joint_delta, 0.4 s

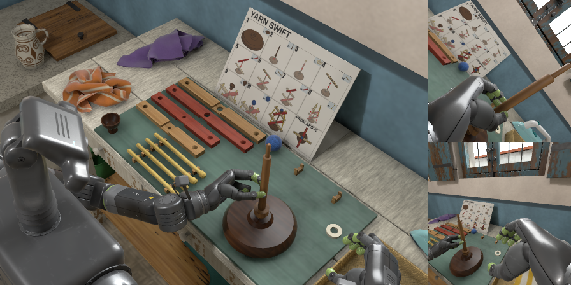R joints 27 57 37 107 104 -93 21, 386 -386 325, 13 70 -71, 94 14 31, 50, tips 15 14 124, 21 79 126, 4 79 125, -12 80 122, -28 82 109. L joints 38 13 -64 113 -37 -60 154, 495 -103 164, 55 -83 0, -83 -55 1, 13, tips 15 -33 124, 24 -61 125, 6 -61 125, -10 -43 56, -22 -42 51. Torso joints 238. Base. Camera -108 -576 1119, 48 50 -72, 73 -69 0

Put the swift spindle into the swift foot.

R500500500500500500500501t500500500i500500500m500500500r500500500l500501500 L482500500485476519515487t502477491i498513495m499511495r500500500l500500500 B500500500
